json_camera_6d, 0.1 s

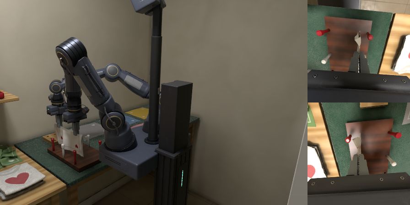R -536 128 1310, -3 96 27, 63 -19 76, 2. L -410 161 1216, -3 96 27, -63 19 -76, 2. Base. Camera 680, 4 -96 -27
{"right": {"position": [-0.536, 0.128, 1.310], "rotation": [-0.779, -0.193, 0.597, 0.626, -0.191, 0.756], "gripper": 0.002}, "left": {"position": [-0.410, 0.161, 1.216], "rotation": [0.779, 0.193, -0.596, -0.626, 0.194, -0.755], "gripper": 0.002}, "base": [0.000, 0.000, 0.000]}

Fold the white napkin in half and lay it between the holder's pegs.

{"right": {"position": [-0.543, 0.145, 1.308], "rotation": [-0.779, -0.196, 0.596, 0.626, -0.189, 0.757], "gripper": 0.001}, "left": {"position": [-0.417, 0.178, 1.212], "rotation": [0.779, 0.194, -0.596, -0.626, 0.191, -0.756], "gripper": 0.000}, "base": [0.000, 0.000, 0.000]}
